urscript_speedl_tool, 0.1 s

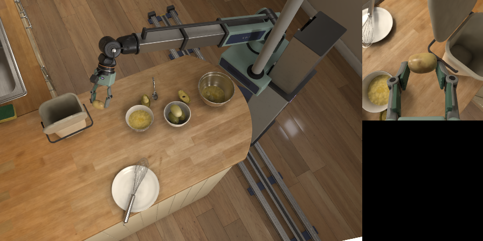R -234 1100 574, -20 73 -65, -96 0 30, 47. Base. Camera 1306, 8 91 42, 100 -9 0

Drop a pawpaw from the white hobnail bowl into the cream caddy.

speedl(in_tool([0.100, 0.245, 0.021, 0.04, -0.06, -0.06]), a=5)
rq_move(131)
set_base([0.000, 0.000, 0.00])
